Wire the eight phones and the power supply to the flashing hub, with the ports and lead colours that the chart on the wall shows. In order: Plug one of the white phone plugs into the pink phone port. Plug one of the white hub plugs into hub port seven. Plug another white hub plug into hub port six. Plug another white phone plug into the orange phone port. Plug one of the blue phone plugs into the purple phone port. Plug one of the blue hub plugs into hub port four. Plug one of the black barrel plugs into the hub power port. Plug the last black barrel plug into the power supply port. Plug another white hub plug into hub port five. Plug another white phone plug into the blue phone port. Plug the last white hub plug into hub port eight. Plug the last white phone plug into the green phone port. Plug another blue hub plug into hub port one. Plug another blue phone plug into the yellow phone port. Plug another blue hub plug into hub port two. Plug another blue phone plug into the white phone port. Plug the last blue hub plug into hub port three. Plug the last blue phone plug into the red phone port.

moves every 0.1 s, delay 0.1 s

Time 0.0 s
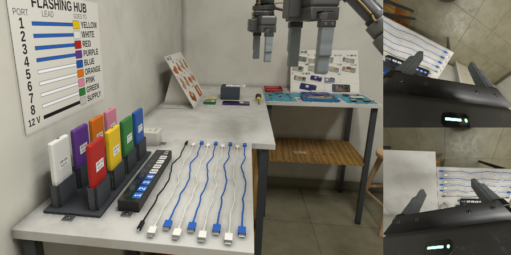C516 R552524521500600500511500401110e609452550 L550518404500600500511500401110e612454385

hold
B503500504
B512500515
B525501532
R496501497 L497502497 B538502547
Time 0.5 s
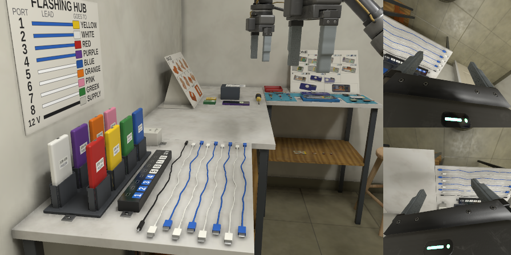C516 R549523518499600500514500401110e606452549 L549517401500600500513500401110e611454384

B548502559
B555503567
R499501498 L500501498 B558504574
B560504576
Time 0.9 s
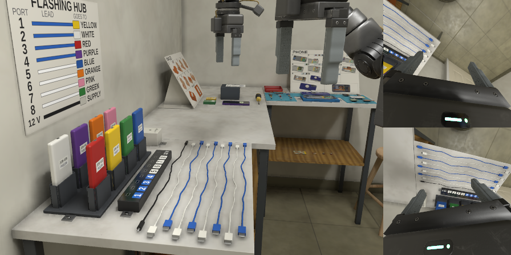C516 R518524488500600500531500405110e574452531 L540518373500600500530500405110e605454369

B559504572
B554503566
B547503559
B537502546
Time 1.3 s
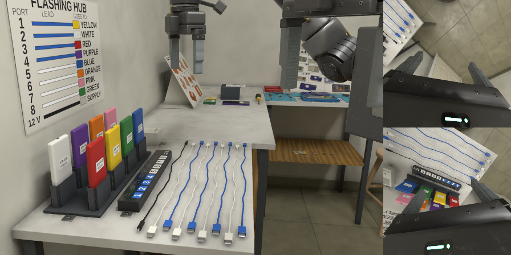C516 R492524447500600500549500413110e537452499 L536519338500600500549500413110e601454348

B525501532
R503498503 L502497503 B513501514
R502498505 L500498504 B504501499
B502501485
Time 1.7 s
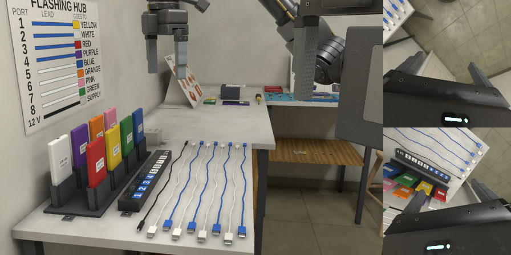C516 R484524430500600500556500417110e522452482 L536518325500600501556500417110e601454338

B504501472
R499501501 L499500501 B506500459
B508500446
B510500437
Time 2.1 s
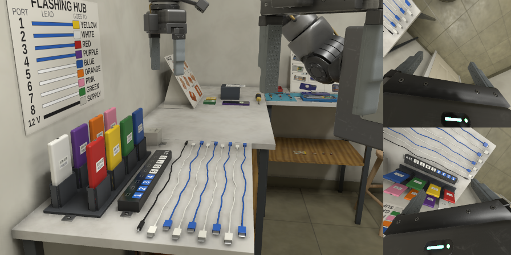C516 R483524444500600500548500412110e524452490 L526518334500600500548500412110e593454340

R501499503 L499499503 B511500429
R501499502 B512500422
B513500419
B514500417
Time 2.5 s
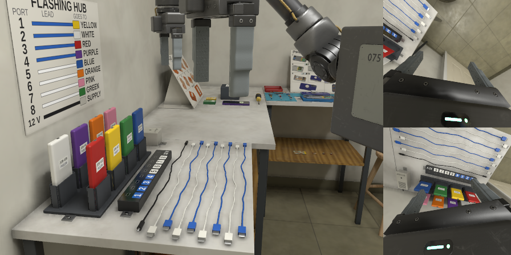C516 R484523473500600500530500405110e533452509 L504518358500600500529500404110e571454349

R500500500 B513499416
B513499419
B512500425
B511500434
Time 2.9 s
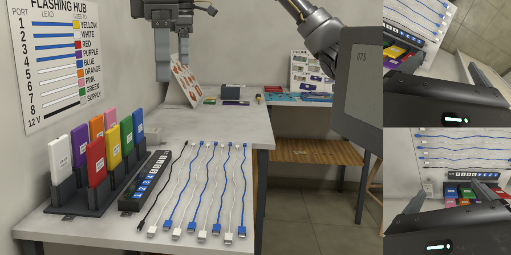C516 R492524505500600500507500400110e549452529 L485518388500600500507500400110e549454364

B509500441
R500499498 B508500452
L501499499 B506500465
R500500498 L501499498 B504500479
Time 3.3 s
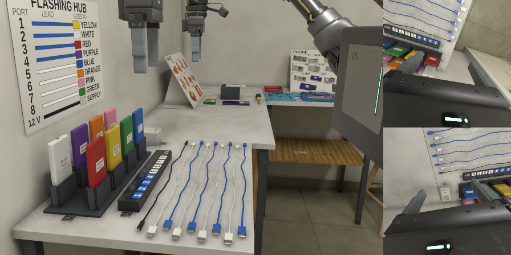C516 R502524525500600500492500400110e562452541 L477518410500600500492500400110e535454378

hold
R499499497
L500500498
hold
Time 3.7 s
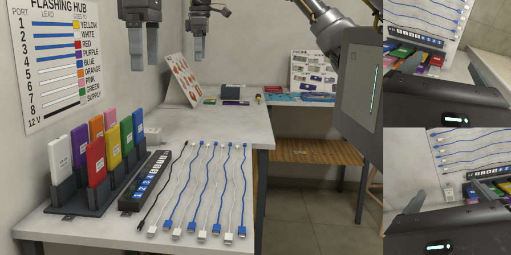C516 R504523527500600500489500401110e565452543 L476518413500600500489500401110e533454382

hold
hold
hold
hold
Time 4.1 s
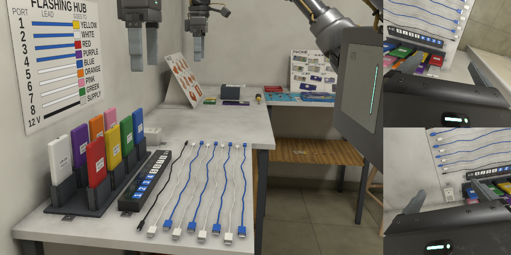C516 R503524527500600500490500401110e565452543 L476518413500600500489500401110e533454381

R500497500 L500497500
R500491500e500491500 L500491500e500491500
R500482500e500482500 L500482500e500482499
R501474500e500475500 L501474500e500475500
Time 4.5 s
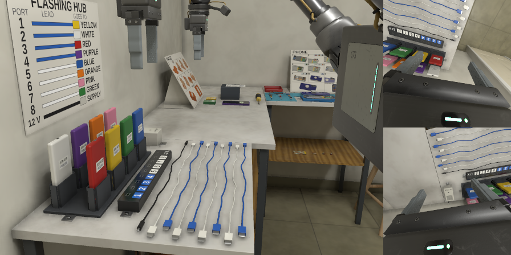C516 R503521527500600500490500401110e565451542 L476516413500600500489500401110e533453382

R501470499e501474497 L501470499e502474504
R500472500e501475498 L500472500e502475504
R500474500e500475499 L500474500e501476502
R500477501e500477500 L500477500e500477500
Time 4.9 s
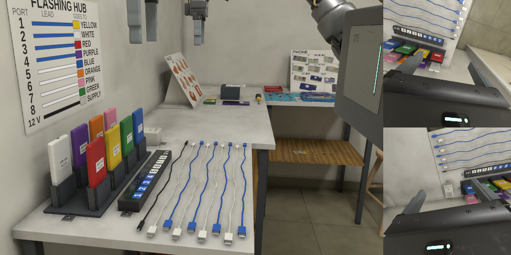C516 R503511527500600500490500401110e565442542 L476505413500600500489500401110e534443382

R500477500e500477500 L500477500e500477500
R500477500e500477500 L500477500e500477500
R500478499e500477501 L500478500e499477499
R500482500e499479503 L500482500e497478495
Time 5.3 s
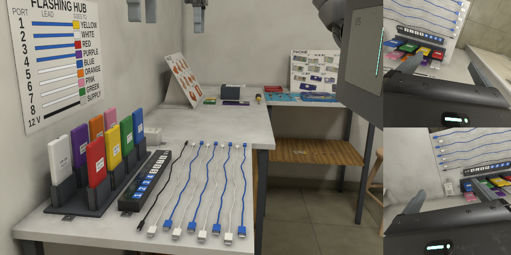C516 R503502527500600500490500401110e565433542 L476496413500600500489500401110e534434383

R500490500e499486504 L500490500e497485494
hold
hold
hold
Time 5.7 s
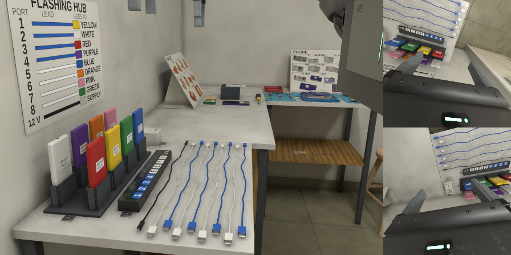C516 R503498527500600500490500401110e565427543 L476493413500600500489500401110e532428381

hold
hold
hold
L500500500500501500500
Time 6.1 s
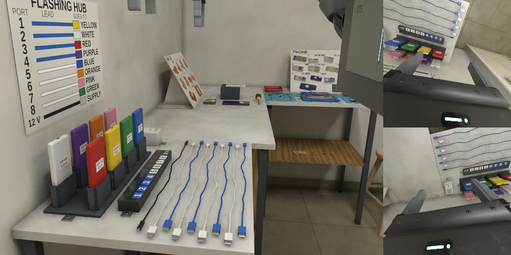C516 R503498527500600500490500401110e565427543 L476493413500600500489500401110e533428381

L500502500499503500500
L500504499499506500500
L500506499499510500500
L500508499498513499500
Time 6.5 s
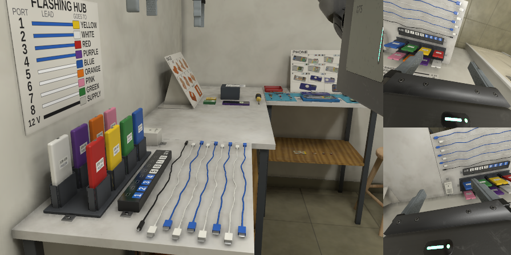C516 R503498527500600500490500401110e565427543 L476494413500600499484499401110e533428381

L500510499497516499500e496506504
L501513500497520499500e494507504
L500515500497523498500e494508502
L501516499496526498500e495506503
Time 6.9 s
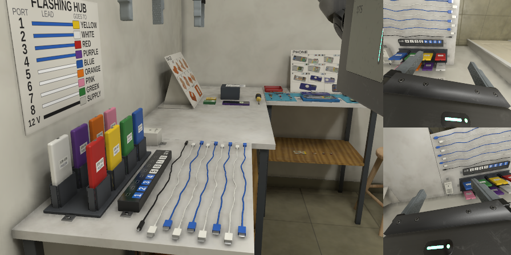C516 R503498527500600500490500401110e565427543 L476498413501600496462496408110e531430382

L501518498496528497500e495506504
L502520498496532497500e494507503
L501521498496534496500e494509504
L502522499495537495500e493510506
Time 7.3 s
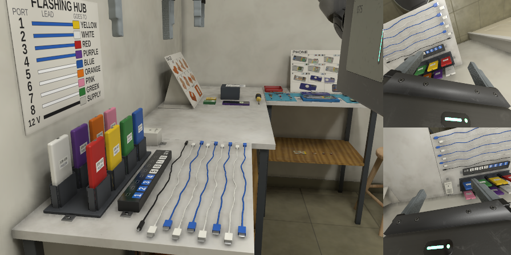C516 R503498527500600500490500401110e565427543 L476505412502599490429494430110e529433383

L502524499495539494500e493510506
L503524499495541494500e493510505
L503525499496542493500e493510504
L504526499496544492500e492511504
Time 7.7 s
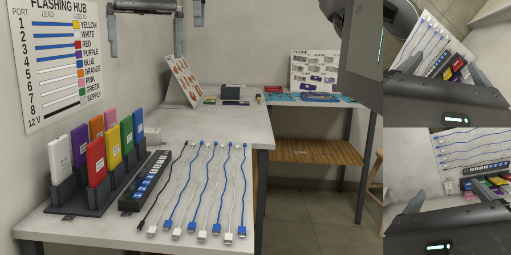C516 R503498527500600500490500401110e565427543 L477514412502598482403498475110e526436385

L504527498495546490500e493511506
L505527499495547489500e493512506
L505527499495548488500e493513506
L506527500496548488500e493513505
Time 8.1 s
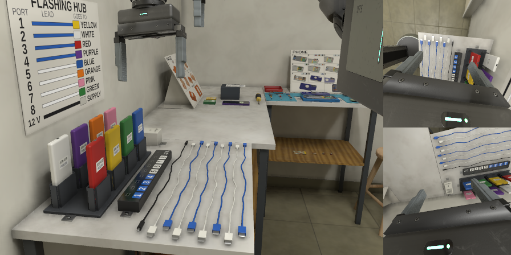C516 R503498527500600500490500401110e565427543 L479525411502597475407511535110e524441387

L507527499496549487500e493513505
L507526499496548486500e493513505
L508526499496549485500e493513506
L508527500496548485500e494513505
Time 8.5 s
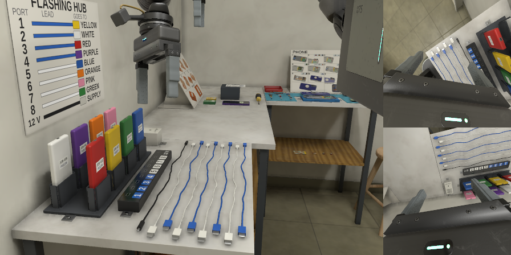C516 R503498527500600500490500401110e565427542 L481535411501595469450528582110e521446389

L509526500496548485500e494513505
L509525501496547484500e495513505
L509523500497546484500e494513505
L509523500497544484500e495513505
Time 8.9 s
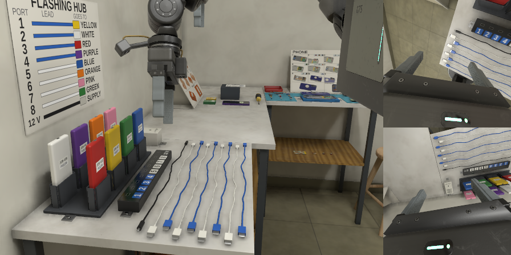C516 R503498527500600500490500401110e565427543 L484545411499593463515536592110e518451392

L509522500497542484500e495512504
L509521501497541485500e495512505
L509519501497539485500e496511505
L509518501497536486500e496512504
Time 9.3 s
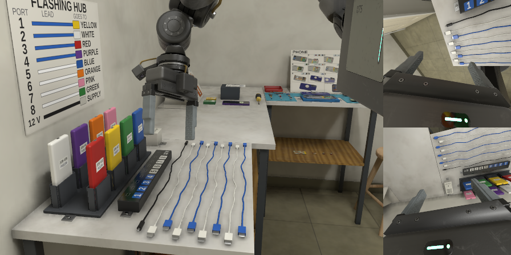C516 R503498527500600500490500401110e565427542 L488554411497592461568531566110e516456393

L509517501497534486500e497511504
L508515501498532487500e497509503
L508514501498529488500e498507503
L507513501498526490500e497509503
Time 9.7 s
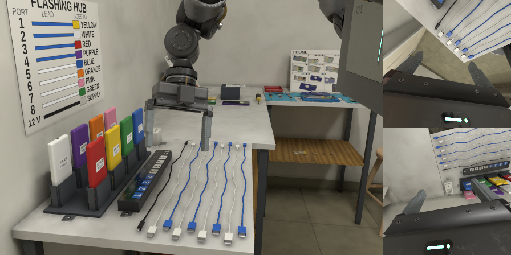C516 R503498527500600500490500401110e565427542 L491560412496591459594517528110e515460395

L507511501498523491500e498508503
L506509501498520492500e498507502
L505508501499517493500
L504506501499514494500
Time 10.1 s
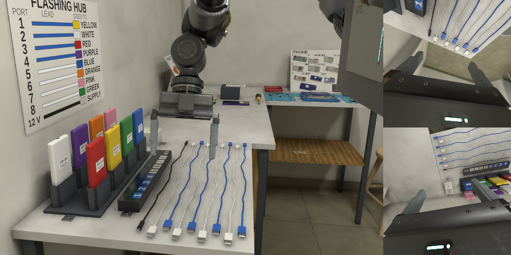C516 R503498527500600500490500401110e565427542 L494564412494591458600506498110e514463396

L503505500499510496500
L502503500499507497500
hold
L500500500
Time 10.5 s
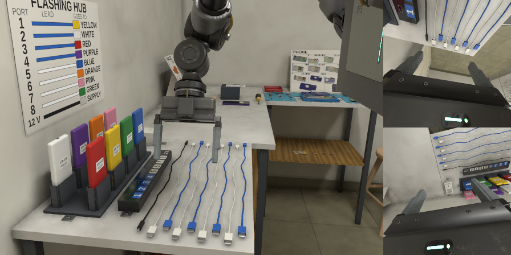C516 R503498527500600500490500401110e565427543 L495566412493590458599500485110e514464397

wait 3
R500500500500499500500
R500502500501496500500
R500504500501493499500
R500506499502490499500
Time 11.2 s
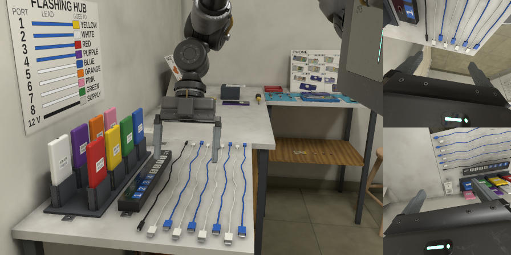C516 R503498527500600500492500400110e565427542 L495566413494590458599500485110e514464397

R499507499502487499500
R499509499502483499500e494504499
R499511499502479498500e492505498
R499513499503476497500e490506497
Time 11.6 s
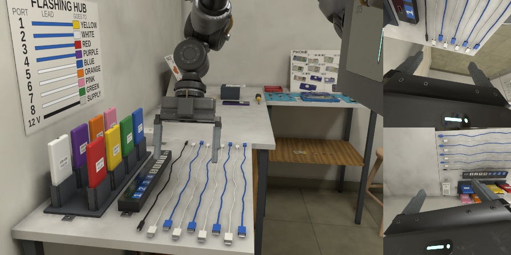C516 R503501527501600503508503400110e563427541 L495566412494590458599500485110e514464397

R498515499503473497500e489505496
R498516498504470496500e489506496
R498517498503468496500
R499519497503465495500
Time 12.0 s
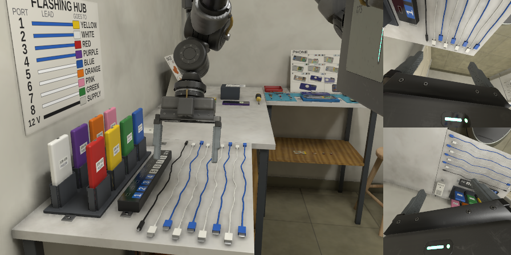C516 R502507526503600508542505410110e559430540 L495566412494590458599500485110e514464397

R499520498503463494500e487507494
R500521497503460493500e485509494
R499522497503458492500e485510494
R499524496503456491500e485510493
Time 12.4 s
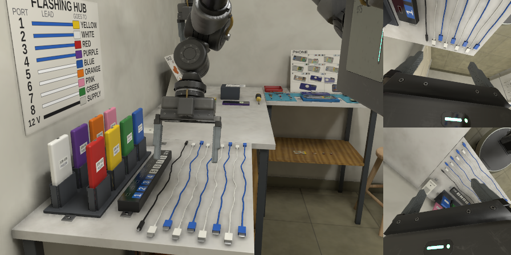C516 R502514525506599514580504440110e555432538 L495566412493590458599500485110e514464397

R500524496502455490500e485511492
R501524496502454489500e485511492
R501525496501452488500e485512492
R501525495501451487500e484512492
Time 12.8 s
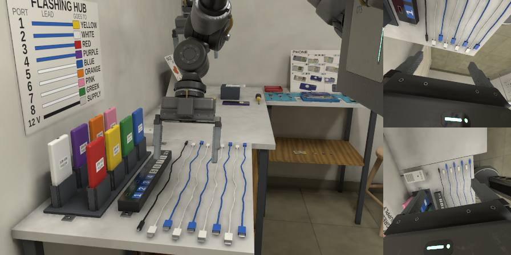C516 R502524524508597522600493496110e549436535 L495566412494590458599500485110e514464397

R502526495500451486500e484514492
R502526494500451485500e485514492
R503526494500451484500e485514492
R503525494500451484500e486514492
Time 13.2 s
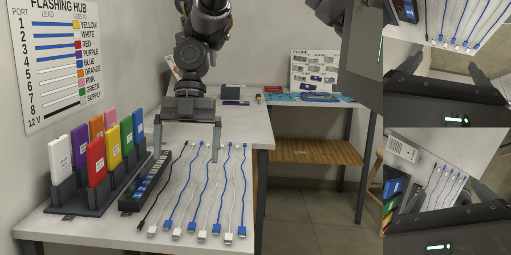C516 R502534522510595528579475557110e543441532 L495566412494590458599500485110e514464397

R504524493499452484500e487514493
R505525493499453484500e488515493
R504524493498454484500e488514493
R505523493498455484500e488514493
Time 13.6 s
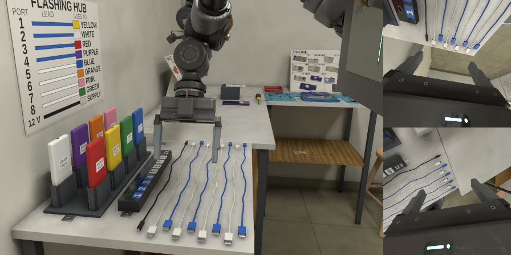C516 R504543520510593534523464591110e538447529 L495566412493590458599500485110e514464397

R505522493498457483500e489514493
R506521492499459484500e490514493
R505520493499461485500e490514493
R506518493498463485500e491513494
